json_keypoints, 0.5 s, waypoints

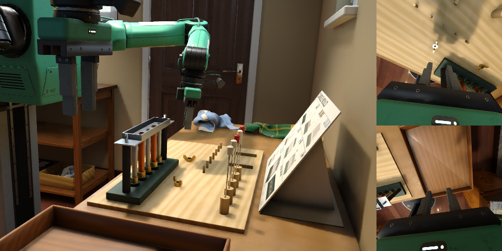R 485 -476 295, 0 0 -100, -6 -100 0, 34. L 486 117 143, -7 -4 -100, 37 -93 1, 32. Base. Camera 779 -922 387, -26 94 -22, 96 28 4
{"right": {"points": [484.5, -476.5, 414.6, 486.4, -449.3, 294.7, 483.3, -502.8, 294.5]}, "left": {"points": [494.7, 121.6, 262.7, 495.5, 93.1, 143.3, 476.5, 141.3, 142.9]}, "base": [0.0, 0.0, 0.000]}

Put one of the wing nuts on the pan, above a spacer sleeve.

{"right": {"points": [484.6, -476.7, 414.2, 486.4, -449.5, 294.3, 483.3, -503.0, 294.1]}, "left": {"points": [502.6, 142.1, 179.5, 499.0, 114.0, 60.0, 486.9, 164.5, 59.8]}, "base": [0.0, 0.1, 0.000]}
